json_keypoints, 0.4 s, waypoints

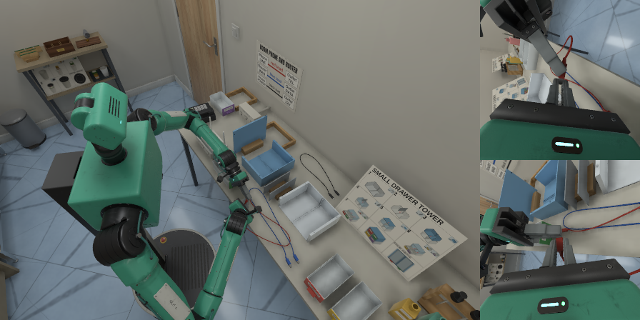R 477 17 137, 29 77 -57, 53 -62 -58, 13. L 498 47 134, 37 -73 -58, -36 46 -81, 7. Base. Camera 387 -578 1190, 8 63 -77, 99 -14 -2
{"right": {"points": [442.6, -76.1, 205.0, 468.5, 27.0, 146.8, 486.1, 6.3, 127.5]}, "left": {"points": [452.9, 133.9, 202.6, 493.0, 52.7, 122.7, 502.6, 40.4, 144.6]}, "base": [0.0, 0.0, 0.000]}

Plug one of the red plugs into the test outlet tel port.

{"right": {"points": [442.5, -76.1, 205.2, 471.9, 22.8, 143.2, 482.5, 10.4, 131.6]}, "left": {"points": [453.0, 134.8, 202.9, 489.2, 58.5, 114.4, 506.4, 36.5, 153.3]}}
